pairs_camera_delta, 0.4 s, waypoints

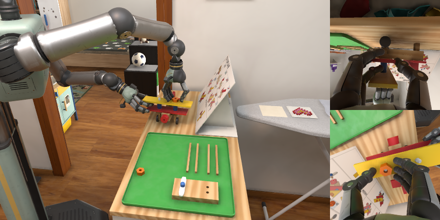R 51 -58 1204, 1 89 46, -89 -20 41, 40, tips 0 -30 145, 23 27 147, 0 28 146, -23 27 146. L -80 -17 1272, 83 56 0, 30 -45 84, 48, tips 0 30 144, 23 -10 143, 0 -35 147, -23 -9 143. Base. Camera 659, -1 -88 -47

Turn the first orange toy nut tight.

R: position x=+0 y=-1 z=+2 rotation rx=-0.3 ry=-44.3 rz=-23.0 grip=-1 thumb thumb_x=+0 thumb_y=+0 thumb_z=+0 index index_x=+0 index_y=+0 index_z=+0 middle middle_x=+0 middle_y=+0 middle_z=+0 ring ring_x=+0 ring_y=+0 ring_z=+0 | L: position x=+0 y=+0 z=+0 rotation rx=+0.0 ry=+0.1 rz=+0.1 grip=-15 thumb thumb_x=+0 thumb_y=-18 thumb_z=-5 index index_x=+0 index_y=-1 index_z=+0 middle middle_x=+0 middle_y=+29 middle_z=-9 ring ring_x=+0 ring_y=+0 ring_z=+0 | base forward=+0 left=+0 turn_left=+0.0
